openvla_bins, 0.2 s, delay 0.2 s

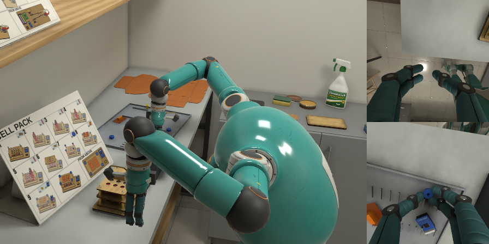R -108 84 1822, -7 91 41, -1 41 -91, 10, tips 0 -16 145, 12 15 147, -12 7 146. L -114 235 1133, -6 91 42, 14 -40 90, 17, tips 0 18 145, 12 -17 146, -12 -17 147. Base. Camera 858, 6 -91 -41

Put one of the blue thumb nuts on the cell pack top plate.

128 124 126 128 128 128 0 128 128 128 128 128 128 128 128 128 128 128 128 128 128 128 36 128 128 128 128 128 128 128 128 128 128 128 128
